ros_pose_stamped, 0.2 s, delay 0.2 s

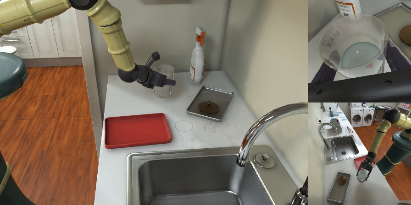R 690 208 119, 66 58 -48, 66 -75 0, 77. Camera 554 -770 647, 8 83 -55, 100 -9 0
pose: {position: {x: 0.6904, y: 0.2083, z: 0.1195}, orientation: {x: -0.804, y: -0.302, z: -0.479, w: 0.182}}
gripper: {position: 0.0768}

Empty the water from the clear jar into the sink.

pose: {position: {x: 0.6934, y: 0.1691, z: 0.1203}, orientation: {x: -0.818, y: -0.255, z: -0.480, w: 0.185}}
gripper: {position: 0.0666}
